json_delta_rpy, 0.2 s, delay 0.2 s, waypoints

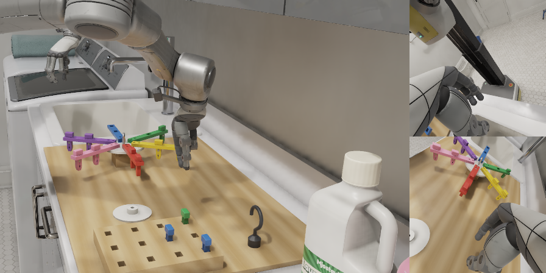R 599 -287 120, -3 -25 -97, 21 94 -25, 19, tips 14 26 134, 16 75 136, 6 47 80, -11 44 71. L 444 486 186, 0 0 -100, 73 69 0, 38, tips 14 -23 134, 26 -77 136, 7 -77 136, -11 -43 71. Base. Camera 146 -1330 541, 42 86 -30, 90 -42 4

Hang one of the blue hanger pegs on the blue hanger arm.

{"right": {"position": {"x": -11.2, "y": -43.3, "z": -1.8}, "rotation": {"roll": 0.7, "pitch": 0.3, "yaw": 16.0}, "grip": 0.18, "thumb": {"thumb_x": -0.2, "thumb_y": -0.1, "thumb_z": -0.3}, "index": {"index_x": -0.2, "index_y": -0.2, "index_z": -0.1}, "middle": {"middle_x": -0.1, "middle_y": 0.1, "middle_z": 0.2}, "ring": {"ring_x": 0.0, "ring_y": 0.0, "ring_z": 0.1}}, "left": {"position": {"x": 0.4, "y": 0.6, "z": -0.4}, "rotation": {"roll": 0.1, "pitch": 0.0, "yaw": 0.0}, "grip": 0.37, "thumb": {"thumb_x": -0.5, "thumb_y": 0.0, "thumb_z": 0.1}, "index": {"index_x": 0.0, "index_y": 0.5, "index_z": 0.0}, "middle": {"middle_x": 0.0, "middle_y": 0.6, "middle_z": 0.0}, "ring": {"ring_x": 0.0, "ring_y": 0.0, "ring_z": 0.1}}, "base": {"forward": -0.1, "left": -0.1, "turn_left": 0.0}}
